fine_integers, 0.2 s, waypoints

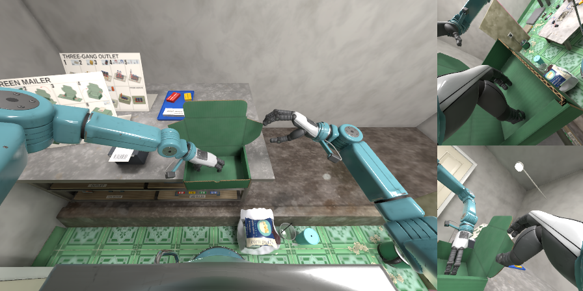R 485 -177 1042, 9 85 -51, 35 45 82, 56, tips 15 11 125, 21 83 125, 4 83 126. L 440 42 867, 18 -1 -98, -3 100 -1, 68, tips 14 -6 124, 21 -90 125, 4 -89 125. Base. Head 0 50. Camera 132 0 1392, 64 0 -77, 0 -100 0
48466,-17667,104241,-5376,-25989,-14996,5636,1499,1140,12454,2081,8279,12548,386,8274,12563,43973,4237,86747,-429,29638,-127,6789,1400,-647,12426,2098,-8955,12484,402,-8917,12502,0,0,0,2,8790

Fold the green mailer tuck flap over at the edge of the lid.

50962,-17323,106648,-7362,-22534,-16508,5621,1506,1140,12455,2077,8258,12547,387,8254,12559,43874,4637,85650,-389,29692,-120,6861,1517,-494,12454,2159,-8851,12509,404,-8901,12505,-6,-16,-4,6,8792
